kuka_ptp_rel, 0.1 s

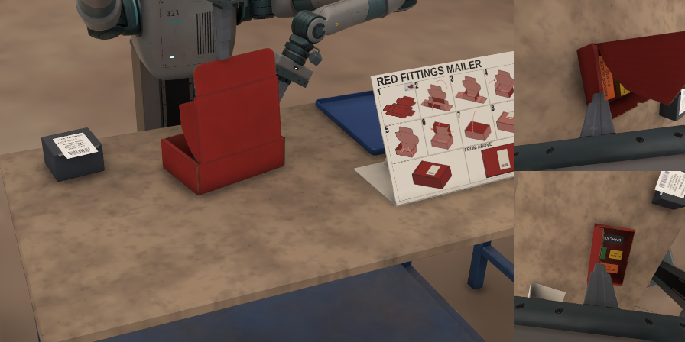R joints 129 15 -108 66 -54 99 -55, 648 -93 321, 0 1 -100, -97 -23 0, 0. L joints 106 42 -101 120 100 -51 90, 543 51 88, 12 -53 -84, 20 -82 54, 0. Torso joints 585. Base. Camera 2156 -630 917, -81 33 -49, 38 93 1

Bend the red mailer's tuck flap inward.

R: PTP_REL {A1 -0.08, A2 0.92, A3 -0.01, A4 2.36, A5 -0.16, A6 -0.99, A7 1.14}
L: PTP_REL {A1 -0.04, A2 -0.02, A3 0.00, A4 -0.10, A5 0.06, A6 -0.01, A7 -0.10}
